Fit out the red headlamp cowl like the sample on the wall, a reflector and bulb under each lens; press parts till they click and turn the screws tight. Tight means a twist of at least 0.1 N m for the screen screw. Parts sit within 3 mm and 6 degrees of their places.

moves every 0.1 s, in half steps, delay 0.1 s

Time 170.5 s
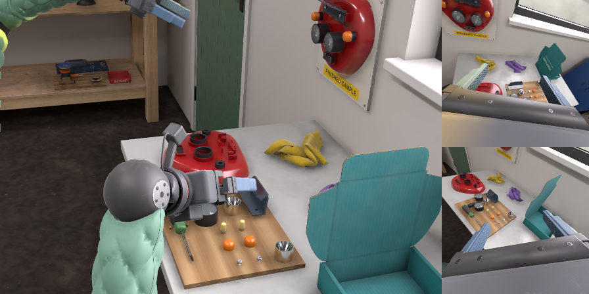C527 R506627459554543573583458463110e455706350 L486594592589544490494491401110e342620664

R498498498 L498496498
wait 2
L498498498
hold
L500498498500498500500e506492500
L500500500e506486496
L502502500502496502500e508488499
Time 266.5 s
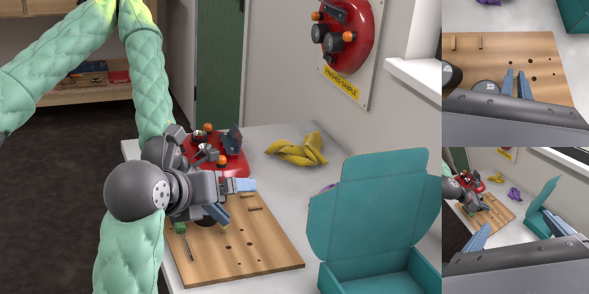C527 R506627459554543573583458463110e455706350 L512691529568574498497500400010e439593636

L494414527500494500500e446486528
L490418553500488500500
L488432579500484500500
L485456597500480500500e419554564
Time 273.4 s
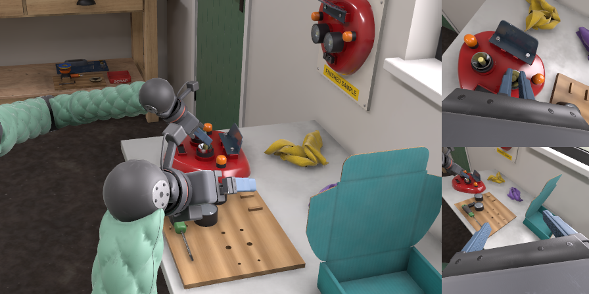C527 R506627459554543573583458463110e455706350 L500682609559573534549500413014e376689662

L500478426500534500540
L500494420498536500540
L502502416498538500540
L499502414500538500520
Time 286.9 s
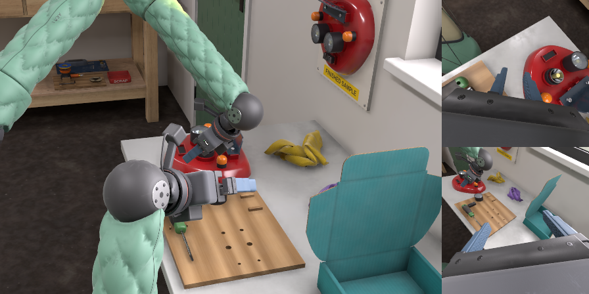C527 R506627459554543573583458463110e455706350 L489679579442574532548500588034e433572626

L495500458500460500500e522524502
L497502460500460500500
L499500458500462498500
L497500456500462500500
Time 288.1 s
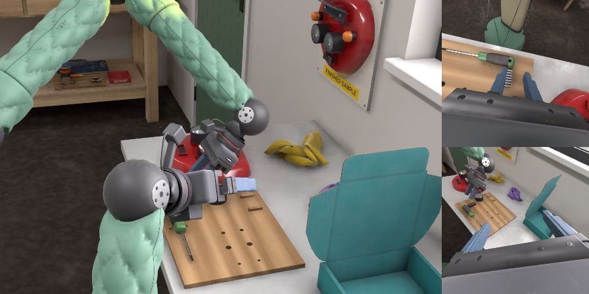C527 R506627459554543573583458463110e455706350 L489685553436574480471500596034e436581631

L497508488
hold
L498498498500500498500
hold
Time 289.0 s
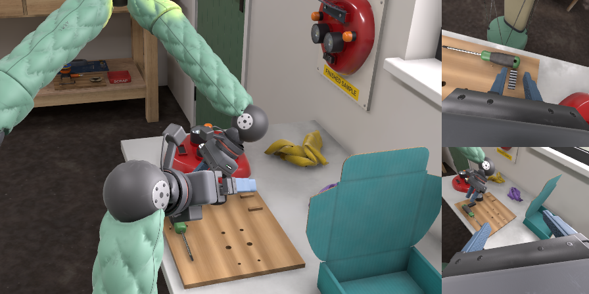C527 R506627459554542573583458463110e455706350 L489688551437575479469500595034e438582630

L498534498
L498526498
L498516498
L498506498
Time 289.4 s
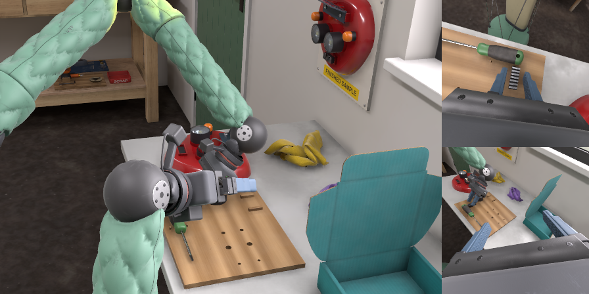C527 R506627459554543573583458463110e455706350 L489695551437575478467500595034e441585630

hold
hold
L498496500500498500466
hold
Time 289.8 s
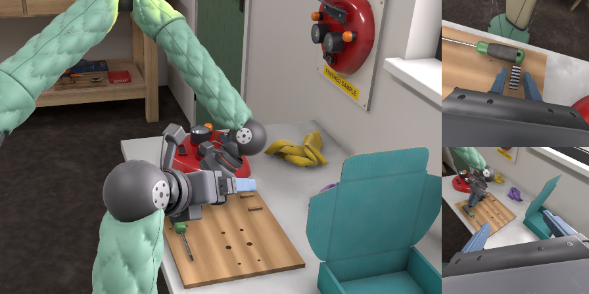C527 R506627459554543573583458463110e455706350 L489697551437575478467500595034e441586630

hold
hold
hold
hold
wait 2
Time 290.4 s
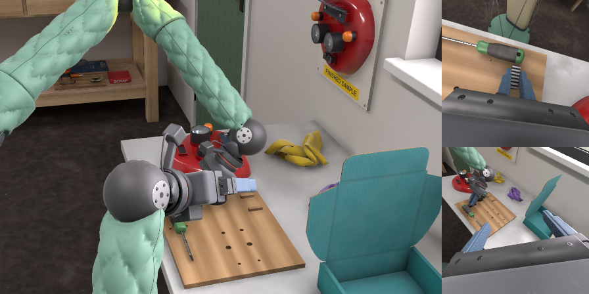C527 R506627459554543573583458463110e455706350 L489697551437575478467500594017e441586630

L496478498
L496454500500502500500
L495430510500510500500
L494420523498518500500
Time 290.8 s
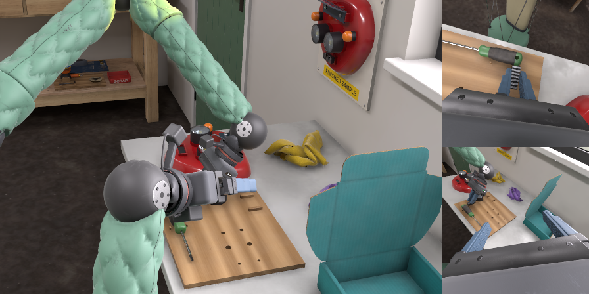C527 R506627459554543573583458463110e455706350 L489691551437575478468500595017e439584631

L493438535496528500500
L491466545496534500500
L490488547496538502500
L490494549496538502500
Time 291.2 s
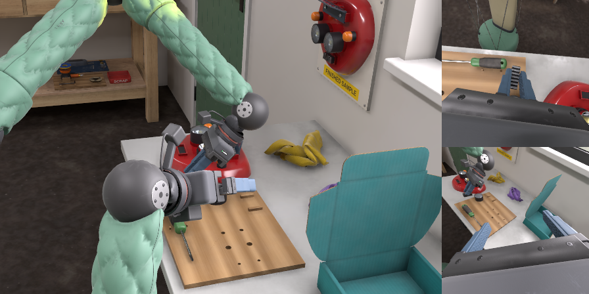C527 R506627459554542573583458463110e455706350 L488680559434574490488503599017e434582633

L490496549496538500500
L490496547496538500500
L490496547496538500500
L492496549496538500500
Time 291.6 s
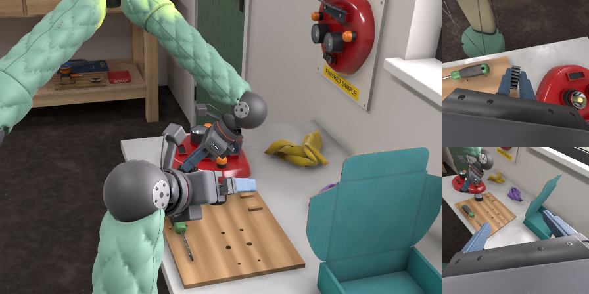C527 R506627459554543573583458463110e455706350 L486680569433574504513507599017e432584636

L492498549496538500500
L492498549496538500500e498504502
L494496547496538500500e499478486
L494496547496538500500e500452470
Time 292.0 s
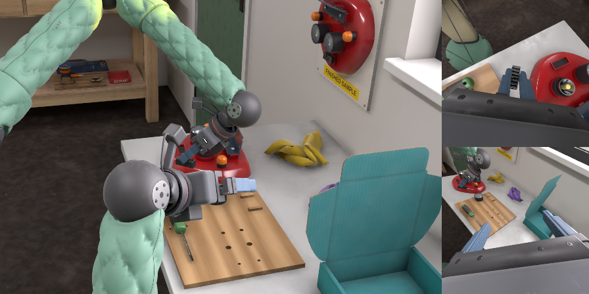C527 R506627459554543573583458463110e455706350 L485681581436574522543511590017e429586639

L494494547496538500500e498450470
L494494547496538500500e493472487
L496498546496538500500e491472487
L494500549494538500500e489474489
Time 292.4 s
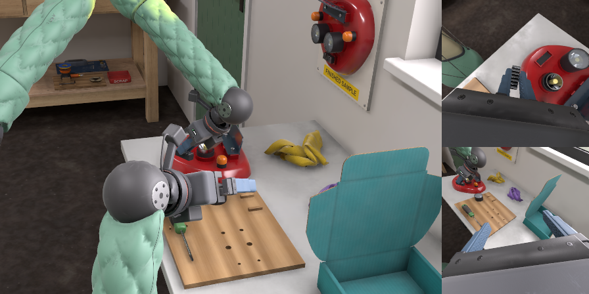C527 R506627458554542573583458463110e455706350 L484680591444575536567514573017e425578636

L496496546496538500500
L496496546496538500500
L495496544496536500500
L496496546496536500500
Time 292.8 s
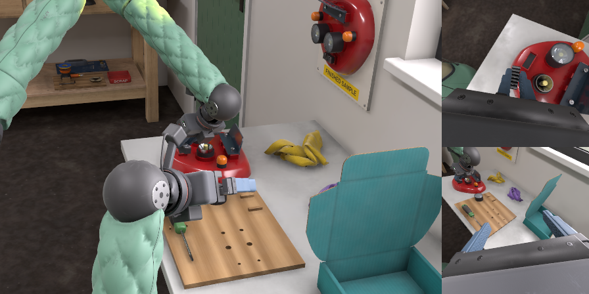C527 R506627459554542573583458463110e455706350 L483681602456576547584517551017e418575638

L495498544496536500500
L495502544496536500500
L493510543496532500500
L493518541498524500500
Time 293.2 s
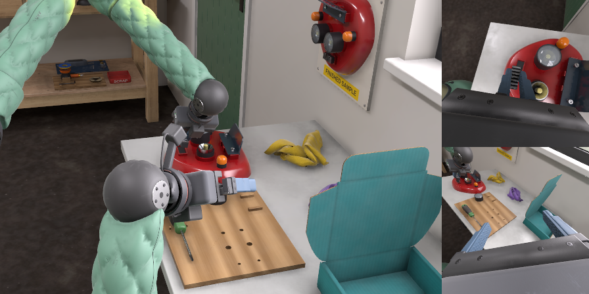C527 R506627459554542573583458463110e455706350 L483682611469578554594519527017e408579645

L494520531500514500500
L495516518
L497508508
hold
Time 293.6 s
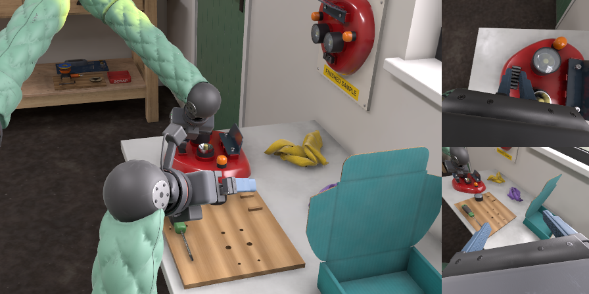C527 R506627459554543573583458463110e455706350 L482686617474578557596519518017e403583648

hold
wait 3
L498498498
L498502498
L498506498
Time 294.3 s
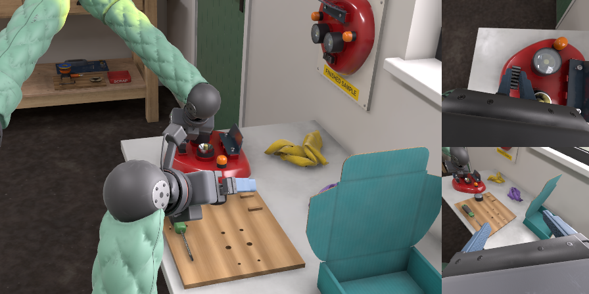C527 R506627459554543573583458463110e455706350 L482686618474578557596519518017e403583648

L498508498
L498506500
L500500504
L500498504502500494500
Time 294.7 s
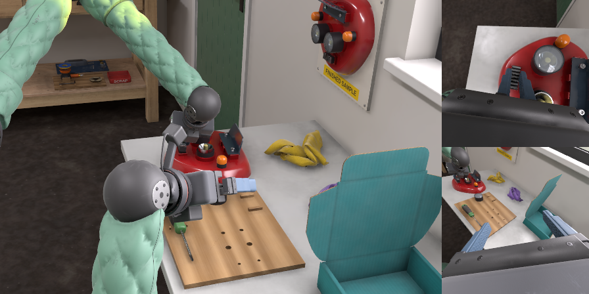C527 R506627459554543573583458463110e455706350 L482689617474578557596519518017e404584649

L498498500509500485500
L496500498514500479500
L496498496516500477500
L494500496513500481500
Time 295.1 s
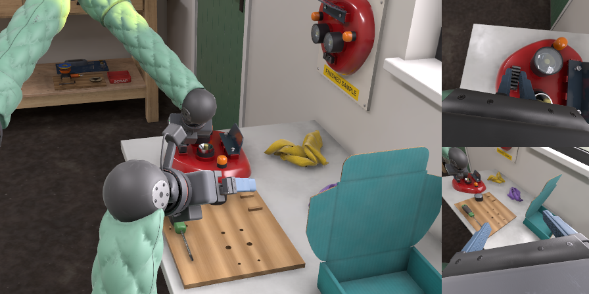C527 R506627459554543573583458463110e455706350 L482689618481577561598509519017e403584649

L496504498
L498508498
L498508500
L496510500
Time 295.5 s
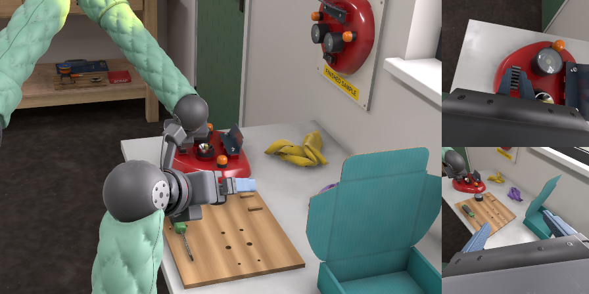C527 R506627459554543573583458463110e455706350 L482690618487575565598500520017e404583648

L496516500
L496520502
L496524502
L498498500498500500500
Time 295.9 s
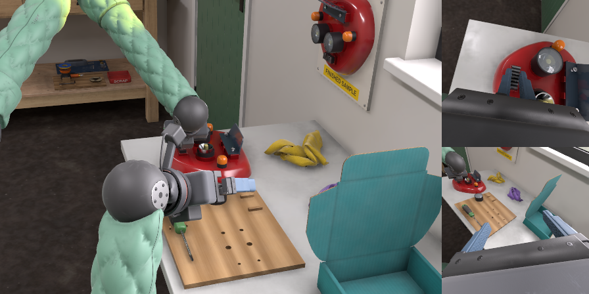C527 R506627458554542573583458463110e455706350 L482691618487574566598500520017e405583648

hold
hold
hold
hold
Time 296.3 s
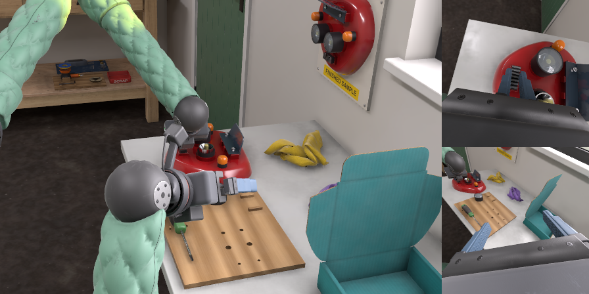C527 R507628459554543573583458463110e455706350 L482691618487574566598500520017e404583648

hold
L496498498496500500510
L496498498496500500509
hold
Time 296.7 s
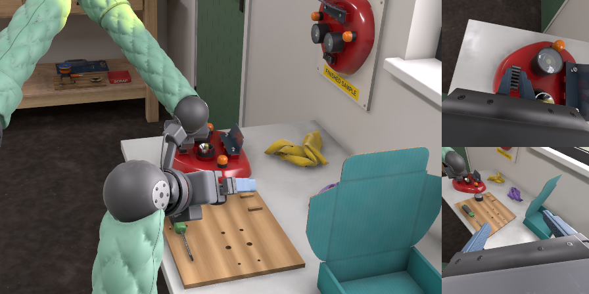C527 R506627459554543573583458463110e455706350 L482691618487574566598500520017e404583648

hold
hold
hold
L498476498
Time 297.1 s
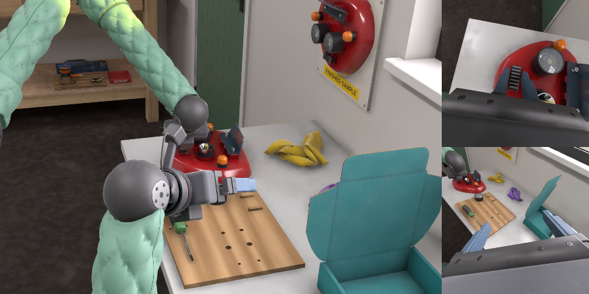C527 R506627459554543573583458463110e455706350 L482691618487575565598500520026e403584649

L500458496500502500500
L505446486502512500500
L510450475502524500540
L515466467500532500540
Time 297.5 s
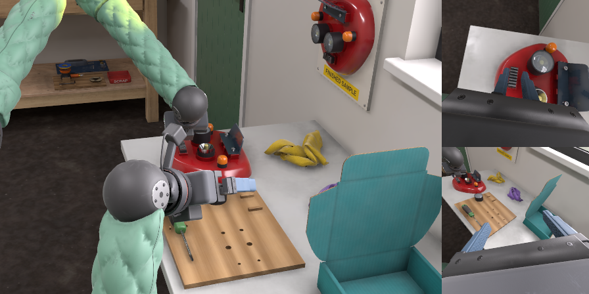C527 R506627459554543573583458463110e455706350 L483683616491575566599500514026e401580648

L517488465500534500540
L519496462500536500530
L521498460500538500500
L519498460500536498500
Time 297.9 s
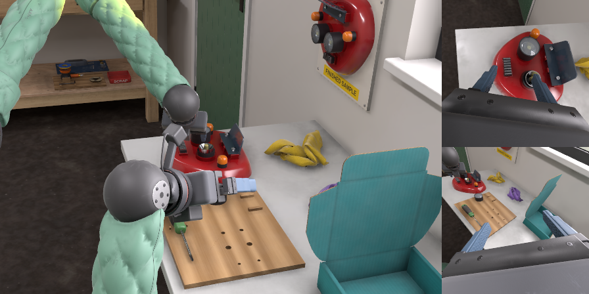C527 R506627459554543573583458463110e455706350 L487680608508575566599500488073e400578646

L519498458500538498500
L519496460500538498500
L519498460502536500500
L519498460502536500500
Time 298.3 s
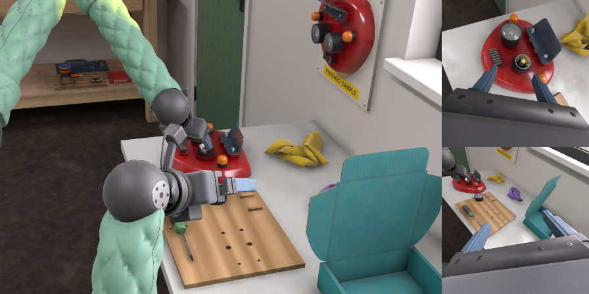C527 R506627459554543573583458463110e455706350 L492681600526574561592500461073e401578646

L519498458500536500500
L519496456500538498500
L519496458500538498500
L517498457500536500500
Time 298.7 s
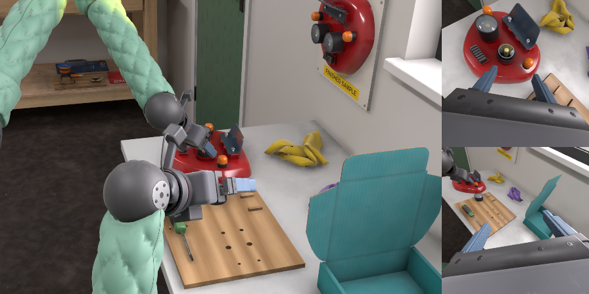C527 R506627459554543573583458463110e455706350 L497681591542574553578500438073e402578646

L517498457500536500500
L519498456500538500500
L519498456500538498500
L517498457500536498500
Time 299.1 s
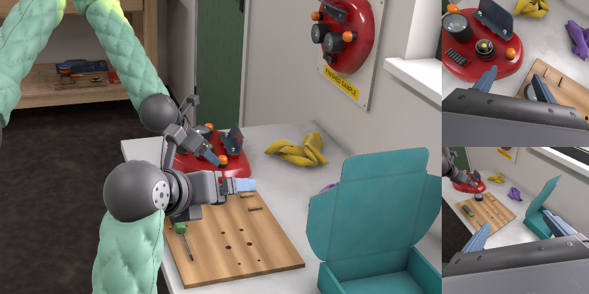C527 R506627459554543573583458463110e455706350 L501681582554574540558501419073e402579646

L515498455500536500500
L517498455500536500500
L517502455500534500500
L515512457500530500500e526520504
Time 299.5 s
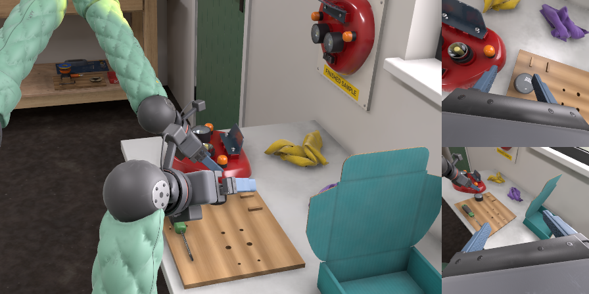C527 R506627459554543573583458463110e455706350 L505682573563574524535501406073e402580647

L513520459498522500500
L510520469498514498500
L505514482
L499506490
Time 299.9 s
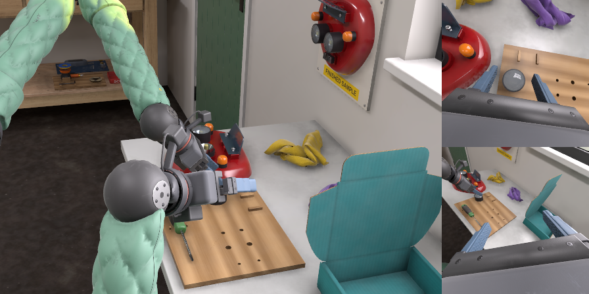C527 R506627459554543573583458463110e455706350 L508686566566574515522500402073e407584647

L498500496500500500500
hold
hold
L496510500
L496526500
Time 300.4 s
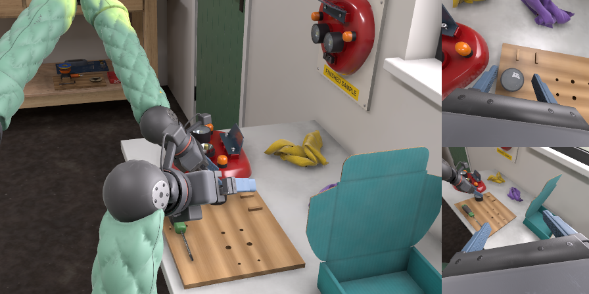C527 R506627459554543573583458463110e455706350 L508687565566574515522500402073e409584647

L496534500
L496536500
L496528500
L498516498
